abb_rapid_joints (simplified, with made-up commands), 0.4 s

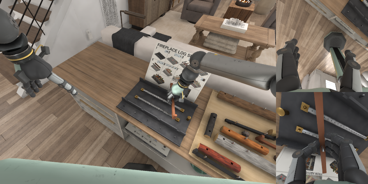R joints 83 35 -100 85 -70 -1 49, 568 -183 99, 0 12 -99, 0 99 12, 10, tips 0 -14 144, 23 14 147, 0 14 146, -23 13 147. L joints 160 62 -140 132 -84 31 -123, 376 343 382, 0 0 -100, 0 -100 0, 126, tips 0 76 145, 23 -74 147, 0 -74 147, -23 -74 147. Torso joints 750. Base. Camera 130 7 733, 60 5 -80, 8 -100 0
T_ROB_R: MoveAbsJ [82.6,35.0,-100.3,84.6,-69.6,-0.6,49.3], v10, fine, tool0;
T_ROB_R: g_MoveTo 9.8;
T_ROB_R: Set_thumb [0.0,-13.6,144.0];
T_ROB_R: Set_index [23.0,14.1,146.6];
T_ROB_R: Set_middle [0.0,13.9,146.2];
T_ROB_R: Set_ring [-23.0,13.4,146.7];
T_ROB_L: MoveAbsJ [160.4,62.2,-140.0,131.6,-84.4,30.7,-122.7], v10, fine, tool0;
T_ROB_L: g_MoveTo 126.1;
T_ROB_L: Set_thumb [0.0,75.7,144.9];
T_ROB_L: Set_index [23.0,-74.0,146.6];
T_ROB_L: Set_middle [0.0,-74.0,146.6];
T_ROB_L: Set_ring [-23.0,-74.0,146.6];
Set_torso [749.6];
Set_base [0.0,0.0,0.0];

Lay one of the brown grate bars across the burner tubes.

T_ROB_R: MoveAbsJ [80.1,21.4,-96.1,75.6,-71.2,-5.0,73.3], v300, fine, tool0;
T_ROB_R: g_MoveTo 0.0;
T_ROB_R: Set_thumb [0.0,14.5,127.6];
T_ROB_R: Set_index [23.0,-2.5,139.6];
T_ROB_R: Set_middle [0.0,-1.3,139.8];
T_ROB_R: Set_ring [-23.0,-3.9,139.2];
T_ROB_L: MoveAbsJ [160.6,62.3,-140.0,131.6,-84.5,30.9,-122.7], v10, fine, tool0;
Set_base [0.0,-0.1,0.0];
